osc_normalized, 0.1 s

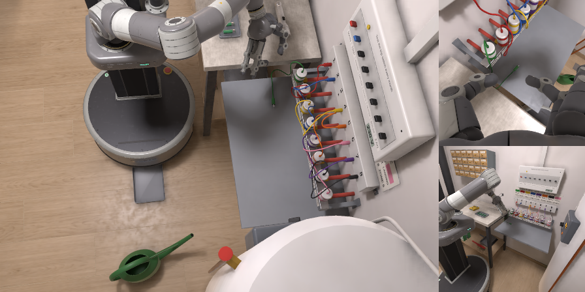R 185 569 209, 57 36 -74, 56 -83 3, 53, tips 0 -39 162, 30 125 157, 0 37 164, -30 124 157. Base. Camera 955 191 1597, -30 9 -95, 11 99 6

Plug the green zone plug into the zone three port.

[0.057, -0.063, -0.061, -0.028, 0.063, -0.066, 0.30, 0.000, 0.000, 0.000, 0.000, 0.000, 0.000, 0.000, 0.000, 0.000, 0.000, 0.000, 0.000, 0.000, 0.000, 0.000]
